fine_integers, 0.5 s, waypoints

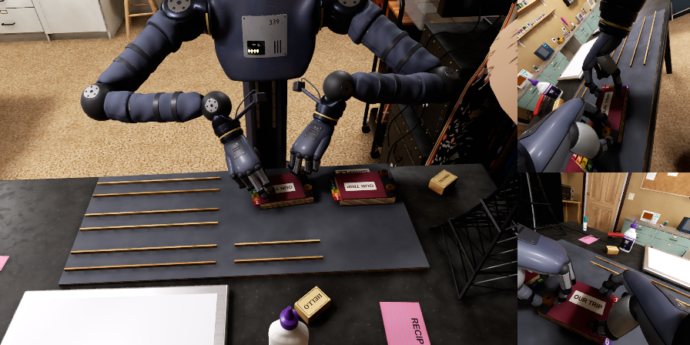R 483 -15 813, 3 43 -90, 99 13 9, 47, tips 15 16 124, 23 78 125, 6 78 125, -10 40 66, -22 40 59. L 442 80 816, -1 1 -100, -73 68 1, 15, tips 15 -32 124, 23 -63 125, 6 -61 125, -10 -40 66, -21 -39 60. Base. Camera 1180 -25 1491, -74 -1 -68, 2 100 -4
48253,-1477,81336,-18393,-21473,-5164,4675,1522,1610,12424,2334,7767,12521,648,7804,12518,-971,3998,6603,-2169,3955,5941,44178,7985,81605,12541,-28796,-183,1454,1517,-3224,12403,2347,-6284,12500,617,-6073,12507,-986,-4036,6603,-2146,-3936,5964,0,0,0

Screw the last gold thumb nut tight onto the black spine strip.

48236,-1371,80179,-18494,-21499,-5171,5156,1022,1132,12448,2330,7760,12523,643,7831,12512,-976,3996,6562,-2156,3956,5950,44479,8043,81522,-2294,-31307,-74,0,1825,-6109,11110,2150,-4703,11965,532,-4672,11811,-980,-4030,6077,-1994,-3940,5501,-1,0,1
